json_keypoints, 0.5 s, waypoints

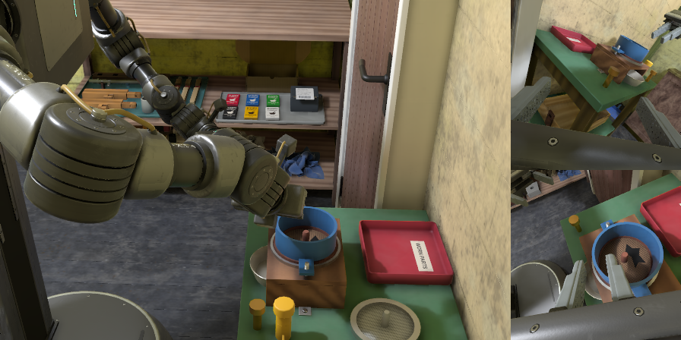R 528 -188 168, 15 71 -69, 98 -21 0, 27. L 444 145 61, 67 -74 -9, -71 -67 22, 110. Camera 525 -1077 793, -3 85 -52, 100 4 0
{"right": {"points": [510.2, -272.6, 250.9, 505.3, -182.8, 168.1, 551.0, -192.5, 168.0]}, "left": {"points": [363.9, 234.1, 72.1, 397.5, 101.8, 75.2, 490.0, 188.6, 46.8]}}

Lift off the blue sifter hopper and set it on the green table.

{"right": {"points": [517.4, -261.8, 255.4, 504.6, -172.8, 172.6, 551.0, -178.5, 172.5]}, "left": {"points": [363.9, 234.2, 72.1, 397.5, 102.0, 75.2, 490.0, 188.7, 46.8]}}
